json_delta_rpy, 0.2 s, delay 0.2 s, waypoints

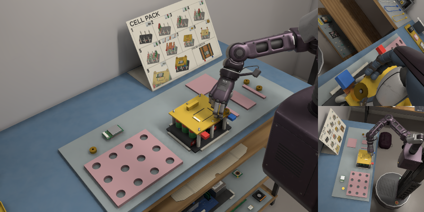R 401 -63 967, 1 0 -100, -38 92 0, 34, tips 5 15 104, 19 61 106, 6 61 105, -8 33 55, -18 33 50. Base. Camera -198 542 1708, 66 -39 -65, -54 -84 -4

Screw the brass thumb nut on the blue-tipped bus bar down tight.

{"arm": {"position": {"x": 2.4, "y": -17.3, "z": -1.4}, "rotation": {"roll": 0.3, "pitch": 0.5, "yaw": 0.0}, "grip": 0.40, "thumb": {"thumb_x": 7.9, "thumb_y": 1.6, "thumb_z": 0.6}, "index": {"index_x": -0.2, "index_y": 0.6, "index_z": 0.0}, "middle": {"middle_x": 0.0, "middle_y": -0.2, "middle_z": 0.3}, "ring": {"ring_x": 0.0, "ring_y": -0.1, "ring_z": 0.0}, "little": {"little_x": 0.2, "little_y": 0.0, "little_z": 0.8}}, "base": {"forward": -0.2, "left": 0.2, "turn_left": 0.0}}
